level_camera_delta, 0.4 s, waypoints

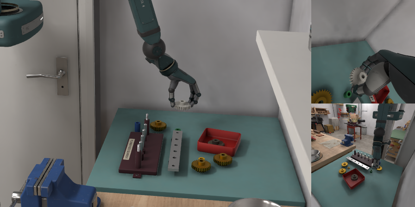R 115 663 1680, 1 100 0, 96 -1 28, 48, tips 15 12 125, 21 75 125, 4 75 126. Camera 775, 1 37 93, 100 -3 0

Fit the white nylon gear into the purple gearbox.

R379504390500518500485t501514499i500491499m500495499
